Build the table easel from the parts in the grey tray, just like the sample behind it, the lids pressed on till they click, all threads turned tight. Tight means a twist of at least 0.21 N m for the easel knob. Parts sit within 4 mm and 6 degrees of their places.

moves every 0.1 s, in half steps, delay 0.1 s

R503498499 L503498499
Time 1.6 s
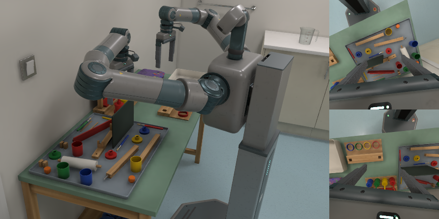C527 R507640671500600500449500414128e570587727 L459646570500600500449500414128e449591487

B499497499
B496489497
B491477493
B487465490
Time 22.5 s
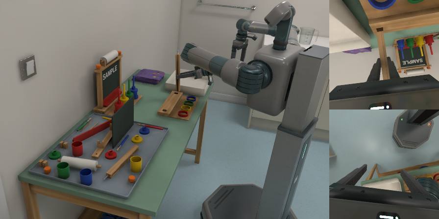C527 R627666753500600500437500422128e708610771 L530685745410535527471499404023e543622669

hold
hold
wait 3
L499496497504500508500
L499498496505500515500
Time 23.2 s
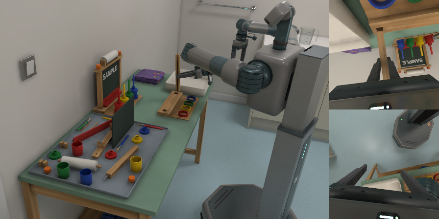C527 R627666753500600500437500422128e708610771 L530685745410535527471499404023e543622669

L499504496505500515500
L499510496504500512500
L499514497
L499518496
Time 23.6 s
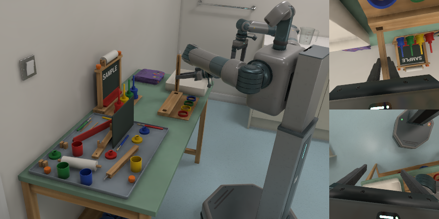C527 R627666753500600500437500422128e708610771 L529686745408527527471499404023e545624670

L501520498
L501520496
L501522498
L501522496
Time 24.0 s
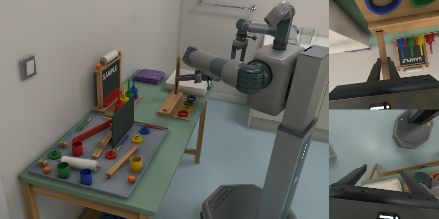C527 R627666753500600500437500422128e708610771 L529689745407526528471499404023e546627670

L501524498
L501522496
L499514497
hold
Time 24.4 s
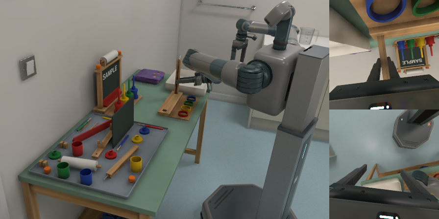C527 R627666753500600500437500422128e708610771 L529694745407526528471499404023e547631670

hold
hold
L499502497500500500517
hold
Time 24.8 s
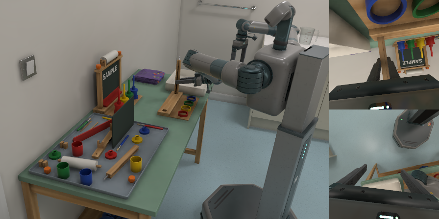C527 R627666753500600500437500422128e708610771 L529694745407526528471499404023e547631670

hold
hold
R501494496 L501496496500500500460
R501482496
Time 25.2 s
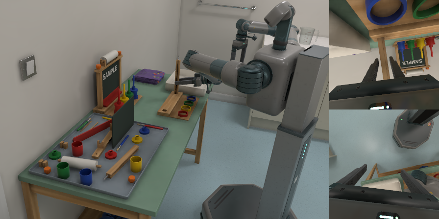C527 R627666753500600500437500422128e708610771 L529695745407526528471499404040e547632670

R501470498
R501470498
R503484499
R503510499
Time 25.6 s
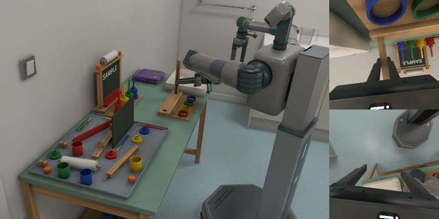C527 R627662753500600500437500422128e708609771 L529694745407526528471499404023e547632670

R504528499502500501500 L503498497500500500517
R503526499 L515494493
L533490486
L554482473499498497500
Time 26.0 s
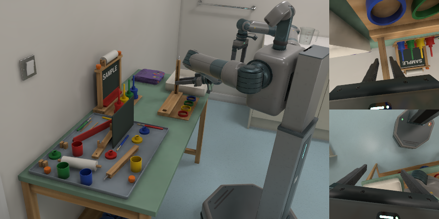C527 R627666754500600500437500422128e709611771 L531694745407526528471499404040e547632670

L566480458496494492500
L552486432490486481500
L527498408484476469500e463490480
L492508376475464453500e431476462
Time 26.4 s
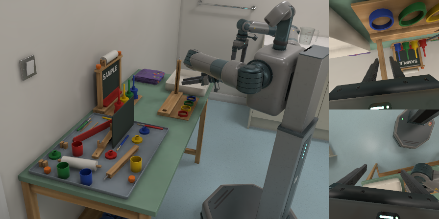C527 R628666754500600500437500422128e709611771 L540692738408533523475497403040e548631671

L473516352469456440500e412450449
L463516333466452430500e398422435
Re498498499 L465518328465450426500e395400421
R501500496 L468514325469450423500e394392406
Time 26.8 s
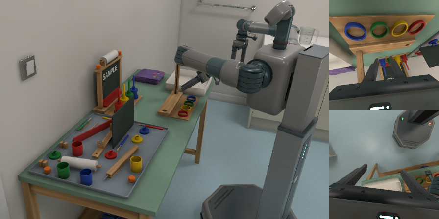C527 R627666754500600500437500422128e709610771 L537695714423564495495486401040e534624663

L472512324471450421500e384426381
L474508325476448421500e371472351
L474508327480448420500e370514330
L472506330486450422500
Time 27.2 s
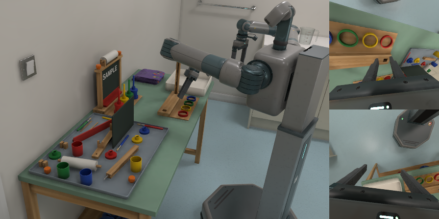C527 R627666754500600500437500422128e709610771 L532697685463587467513469406040e515610644

L473504335491450424500
L474502337496450428500
L473500341501450432500
L470500342505450438500
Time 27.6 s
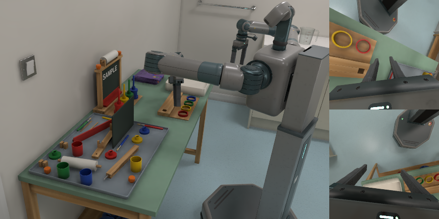C527 R627666754500600500437500422128e710611771 L528698657514591460523458412040e496616610

L468498348510450444500
L465498349511448451500e500530270
L464498353516448457500e522530274
L461496354519448464500e542524279
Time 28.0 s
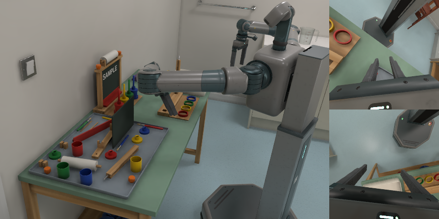C527 R627666753500600500437500422128e710611771 L523698631552582476534454418040e491624570

L456498356522448468500e558520293
L447498359522448474500
L436496366523448477500
L420498373524450485500
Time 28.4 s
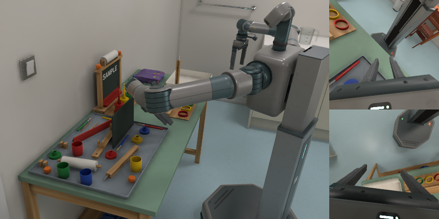C527 R627666753500600501437500422128e710611771 L515697607569572505550457425040e501627533

L407500381526452492500
L394500387527454501500
L386502391529456508500
L379502392528460517500
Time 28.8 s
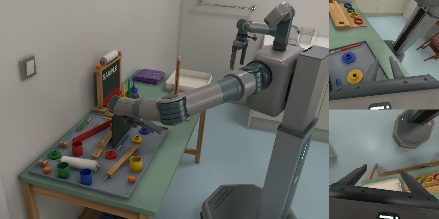C527 R627666753500600501437500422128e710611771 L499697587567565536568466436040e514626511

L378502392526462522500
L379502394524466528500
L384504396521468529500
L402512413518474526500
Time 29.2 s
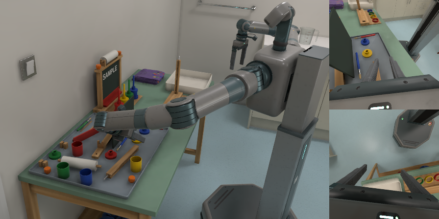C527 R627666753500600501437500422128e709611771 L479698568548565560585485449040e521625502

L423520432513480522500
L455532460508488513500
L478536484
L495528496e489506513
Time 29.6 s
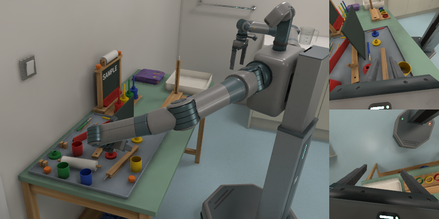C527 R627666753500600501437500422128e709611771 L466702557533564569591499458040e522625501

L500514500499500502500e493500508
Le496496505
hold
hold
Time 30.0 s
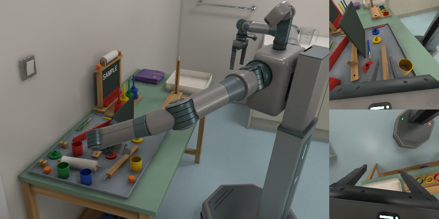C527 R627666753500600501437500422128e709610771 L466705556532564569591500458040e521626502

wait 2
R504498501 L503498503
L505498504
hold
L504496501
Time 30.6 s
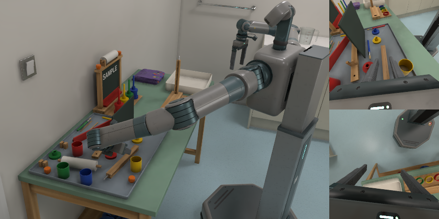C527 R627666753500600501437500422128e710610771 L466705557532565569591500458040e521626503

L502496501
hold
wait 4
L502510501
L502524501
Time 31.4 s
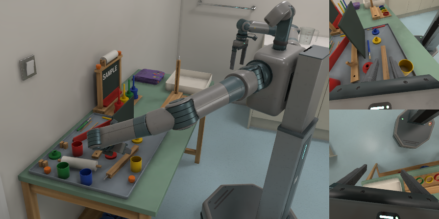C527 R627666753500600501437500422128e710610771 L466705557532565569591500458040e521626502

L501546498
R502500501 L501558498
L501556496
L503546499
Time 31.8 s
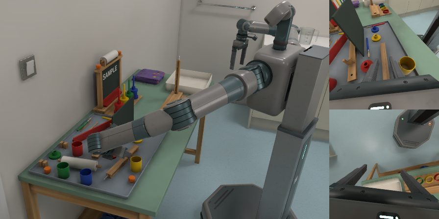C527 R627666753500600501437500422128e710610771 L466711557532564569591500458040e519628505

L501526498
hold
hold
hold
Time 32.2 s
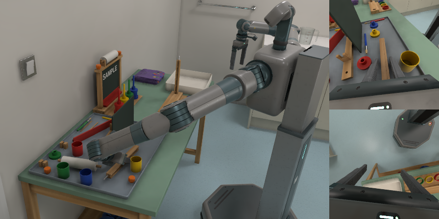C527 R627666753500600501437500422128e710610771 L466717557532564569591500458040e517631507

L503496499502500501460
hold
hold
hold
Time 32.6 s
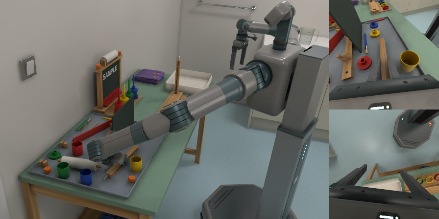C527 R627666754500600501437500422128e710610771 L466717557532564570591500458023e518631507

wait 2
L502480501
L504460501500502500500
L512436509502508507500
L523424519503520516500
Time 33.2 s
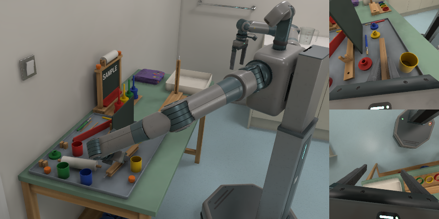C527 R627666753500600501437500422128e710610771 L466714557532564569591500458023e518630506

L545428540508538531500
L565446556514556543500
L579462569518570551500
L584472573521578554500
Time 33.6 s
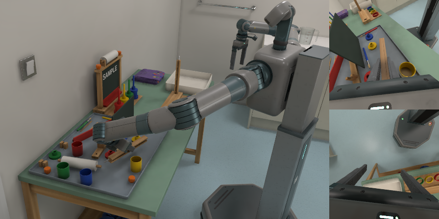C527 R627666753500600501437500422128e710610771 L473704563535568564577518439023e524624500

L585474576521582552500
L585476576524584551500
L582476579525584547500
L577476581526584546500
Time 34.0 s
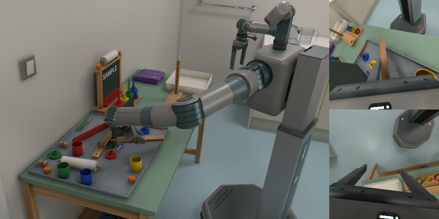C527 R627666754500600501437500422128e710610771 L487700577542573554530545416023e526621497

L567474586527586542500
L557474589528586540500
L546474595529588536500e445514557
L538474599530588534500e438512571
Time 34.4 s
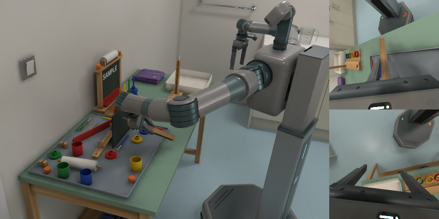C527 R627666754500600501437500422128e710610771 L498696591547577543475558423023e523623501

L531474603533588531500e430508587
L524474604534588529500e431512596
L521474606535590526500e428512610
L521472607534590523500e432518618
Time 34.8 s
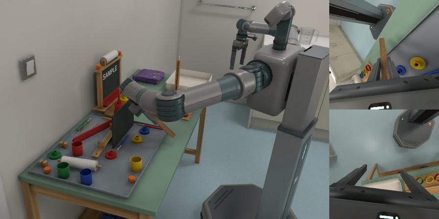C527 R627666754500600501437500422128e710610771 L502692609552580531431561460023e512624514

L521474607536590519500e435514625
L521472607536590517500
L519474607539590514500
L519472607538590512500
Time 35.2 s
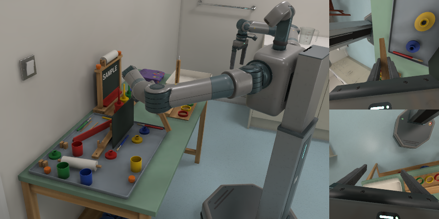C527 R627666754500600501437500422128e710611771 L505688627556581518417554514023e500627534

L519472607540590508500
L521472607540592506500e470508653
L521474607542592502500e479508656
L519474607541592498500e488506662
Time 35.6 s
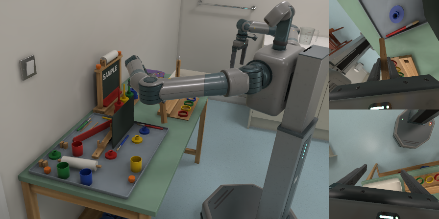C527 R627666754500600501437500422128e710610771 L507683646559581506437541566023e493629557

L519472607540590495500e499508661
L519472605541590492500e508508665
L519472605542588490500e518496662
L519476600541584487500e525470654
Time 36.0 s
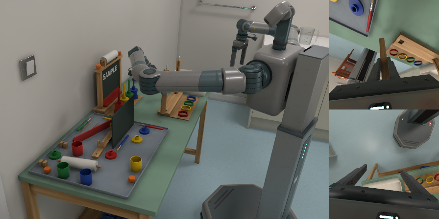C527 R627666754500600501437500422128e710610771 L510679664561579493483522596023e492630584

L514490584536572488500e527464637
L510506565529556489500e528478606
L505526538517534493500e522502568
L503536516510516497500
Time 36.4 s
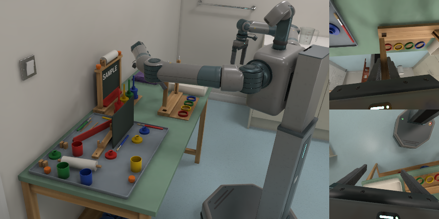C527 R628666754500600500437500422128e710610771 L512678679562577483524502597023e496626607

L501532503
L499522496
L501510496
L501504498500500500500
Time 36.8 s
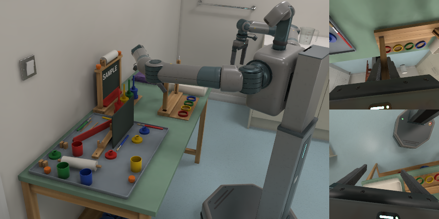C527 R627666754500600501437500422128e710611771 L512683680561577482528500596023e497628611

hold
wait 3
L501498496
hold
hold
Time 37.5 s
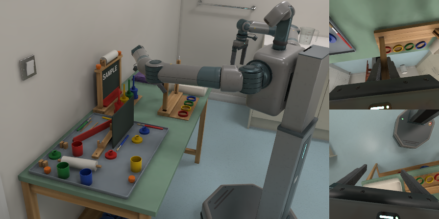C527 R627666754500600500437500422128e710611771 L512684680561577482528500596023e497629611

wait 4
L500498494
hold
L500498494
hold
hold
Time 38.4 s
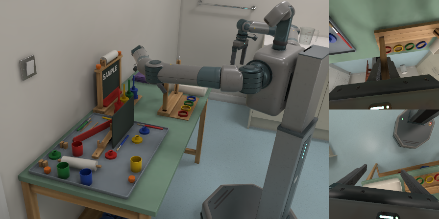C527 R627666754500600500437500422128e710611771 L512684680561577482528500596023e497629611

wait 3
L499504497500502500500
L499510497
L499516497498502499500
L499518497
L501522498
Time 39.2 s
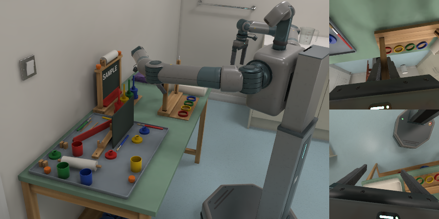C527 R627666754500600500437500422128e710611771 L512686680561577481529500596023e497630611

L501524496
L501524496
L501520496
L499512497
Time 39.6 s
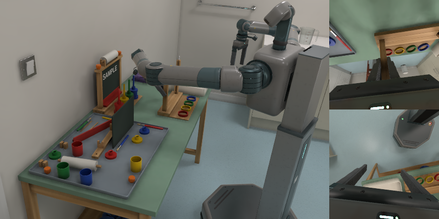C527 R627666754500600500437500422128e710611771 L512690680561577481529500596023e498632612

L501506498
hold
hold
L501504496500500500517
